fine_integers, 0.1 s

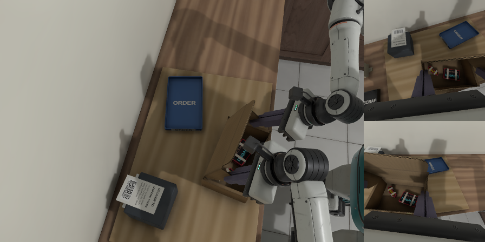R 461 -68 126, 64 -12 -76, -20 -98 -2, 2. L 501 119 144, 47 -7 -88, -13 -99 1, 2. Base. Camera 523 367 917, 16 -44 -89, -97 -25 -5
46106,-6805,12607,28833,-2972,10618,155,50096,11856,14384,30028,-1935,7563,166,0,0,0

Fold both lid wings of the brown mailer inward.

45427,-6639,11268,27918,-2853,12599,0,49160,12042,13121,29248,-1879,9630,0,-5,6,-1
